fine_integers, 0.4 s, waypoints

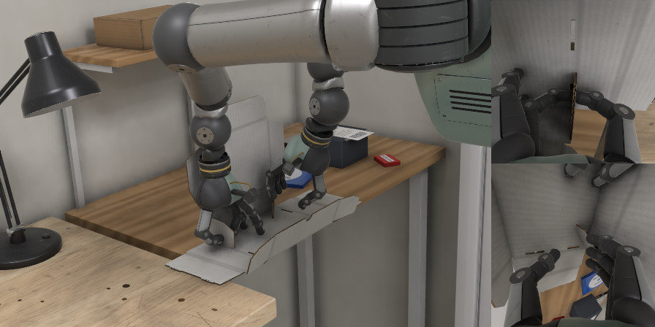R 556 -127 53, 46 -3 -89, 87 24 44, 41, tips 0 -30 145, 23 29 146, 0 28 147, -23 28 147. L 581 60 10, 0 -5 -100, 4 100 -5, 0, tips 0 10 127, 23 -81 144, 0 -6 130, -23 -81 144. Base. Camera -353 1012 616, 64 -70 -32, -75 -66 -6
55640,-12656,5339,16852,21413,3765,4064,0,-3020,14506,2303,2872,14641,0,2813,14654,-2303,2754,14665,58067,5980,1027,676,31380,-861,0,0,1017,12679,2303,-8060,14354,0,-551,12962,-2303,-8071,14353,0,0,0

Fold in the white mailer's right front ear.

50245,-17237,9856,16970,21563,4784,4050,0,-3066,14528,2303,2887,14671,0,2748,14677,-2303,2787,14672,57949,6048,-54,696,31469,-614,0,0,-486,11810,2303,-7804,14476,0,1929,11020,-2303,-7811,14475,6,-2,0
